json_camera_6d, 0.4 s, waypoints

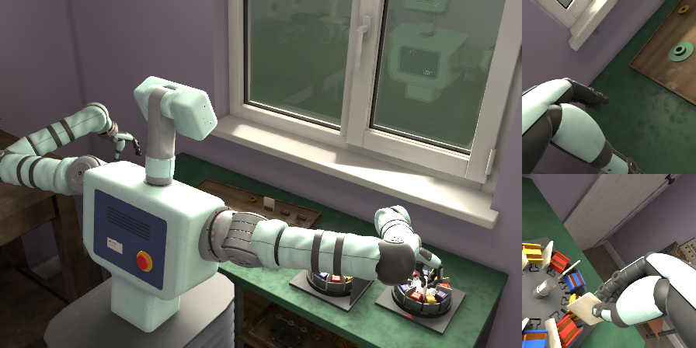R 430 282 1377, 5 88 47, 93 13 -34, 0, tips 13 34 104, 21 44 106, 5 45 105. L -440 -52 1747, -2 87 49, -58 39 -72, 81, tips 13 10 103, 18 -89 104, 3 -90 105. Base. Camera 1782, 1 -87 -49
{"right": {"position": [0.430, 0.282, 1.377], "rotation": [0.359, -0.458, 0.813, 0.932, 0.125, -0.341], "gripper": 0.000, "thumb": [0.013, 0.034, 0.104], "index": [0.021, 0.044, 0.106], "middle": [0.005, 0.045, 0.105]}, "left": {"position": [-0.440, -0.052, 1.747], "rotation": [0.817, 0.292, -0.498, -0.577, 0.388, -0.719], "gripper": 0.081, "thumb": [0.013, 0.010, 0.103], "index": [0.018, -0.089, 0.104], "middle": [0.003, -0.090, 0.105]}, "base": [0.000, 0.000, 0.000]}

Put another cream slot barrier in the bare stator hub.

{"right": {"position": [0.430, 0.288, 1.380], "rotation": [0.364, -0.457, 0.812, 0.930, 0.123, -0.347], "gripper": 0.000, "thumb": [0.017, 0.049, 0.098], "index": [0.018, 0.035, 0.102], "middle": [0.005, 0.040, 0.102]}, "left": {"position": [-0.440, -0.051, 1.746], "rotation": [0.817, 0.291, -0.499, -0.577, 0.389, -0.718], "gripper": 0.081, "thumb": [0.013, 0.010, 0.103], "index": [0.018, -0.089, 0.104], "middle": [0.003, -0.090, 0.105]}, "base": [0.000, 0.000, 0.000]}
